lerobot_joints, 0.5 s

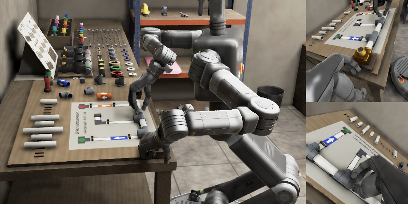R joints 97 -17 -89 105 54 -86 91, 273 247 921, -5 7 -100, 84 55 0, 9, tips 15 35 124, 24 60 126, 6 58 126, -10 40 66, -22 39 60. L joints 110 138 -96 101 121 -88 -49, 114 546 888, -11 -32 -94, -94 33 0, 44, tips 15 -17 124, 24 -76 125, 7 -76 125, -10 -40 66, -21 -39 60. Torso joints 228. Base. Camera -188 1686 1571, 25 -89 -38, -96 -28 2
{"right_j1.pos": 96.8, "right_j2.pos": -17.0, "right_j3.pos": -88.5, "right_j4.pos": 104.5, "right_j5.pos": 54.4, "right_j6.pos": -85.5, "right_j7.pos": 91.4, "right_grip.pos": 9, "right_thumb_x.pos": 15.1, "right_thumb_y.pos": 35.3, "right_thumb_z.pos": 124.3, "right_index_x.pos": 24.2, "right_index_y.pos": 59.7, "right_index_z.pos": 126.1, "right_middle_x.pos": 6.0, "right_middle_y.pos": 58.4, "right_middle_z.pos": 125.5, "right_ring_x.pos": -9.9, "right_ring_y.pos": 40.4, "right_ring_z.pos": 65.8, "right_little_x.pos": -21.5, "right_little_y.pos": 39.4, "right_little_z.pos": 59.8, "left_j1.pos": 109.9, "left_j2.pos": 138.5, "left_j3.pos": -96.2, "left_j4.pos": 101.2, "left_j5.pos": 120.9, "left_j6.pos": -87.8, "left_j7.pos": -48.9, "left_grip.pos": 46, "left_thumb_x.pos": 15.0, "left_thumb_y.pos": -17.0, "left_thumb_z.pos": 124.3, "left_index_x.pos": 24.0, "left_index_y.pos": -75.9, "left_index_z.pos": 124.8, "left_middle_x.pos": 6.7, "left_middle_y.pos": -76.1, "left_middle_z.pos": 125.1, "left_ring_x.pos": -9.8, "left_ring_y.pos": -40.0, "left_ring_z.pos": 66.3, "left_little_x.pos": -21.2, "left_little_y.pos": -39.2, "left_little_z.pos": 59.8, "t1.pos": 228.1, "forward.pos": 0.0, "left.pos": 0.0, "turn_left.pos": 0.0}

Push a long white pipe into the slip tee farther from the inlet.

{"right_j1.pos": 96.8, "right_j2.pos": -13.4, "right_j3.pos": -87.0, "right_j4.pos": 108.2, "right_j5.pos": 55.0, "right_j6.pos": -86.2, "right_j7.pos": 92.3, "right_grip.pos": 41, "right_thumb_x.pos": 15.1, "right_thumb_y.pos": 18.5, "right_thumb_z.pos": 124.4, "right_index_x.pos": 24.2, "right_index_y.pos": 75.2, "right_index_z.pos": 125.6, "right_middle_x.pos": 6.0, "right_middle_y.pos": 75.5, "right_middle_z.pos": 125.5, "right_ring_x.pos": -9.9, "right_ring_y.pos": 40.5, "right_ring_z.pos": 66.1, "right_little_x.pos": -21.3, "right_little_y.pos": 39.5, "right_little_z.pos": 60.0, "left_j1.pos": 109.9, "left_j2.pos": 138.5, "left_j3.pos": -96.2, "left_j4.pos": 101.3, "left_j5.pos": 120.9, "left_j6.pos": -87.8, "left_j7.pos": -48.9, "left_grip.pos": 46, "left_thumb_x.pos": 15.3, "left_thumb_y.pos": -17.8, "left_thumb_z.pos": 124.4, "left_index_x.pos": 24.0, "left_index_y.pos": -76.0, "left_index_z.pos": 124.8, "left_middle_x.pos": 6.7, "left_middle_y.pos": -76.1, "left_middle_z.pos": 125.0, "left_ring_x.pos": -9.9, "left_ring_y.pos": -40.4, "left_ring_z.pos": 66.2, "left_little_x.pos": -20.5, "left_little_y.pos": -38.7, "left_little_z.pos": 59.8, "t1.pos": 228.1, "forward.pos": 0.0, "left.pos": -0.1, "turn_left.pos": 0.0}
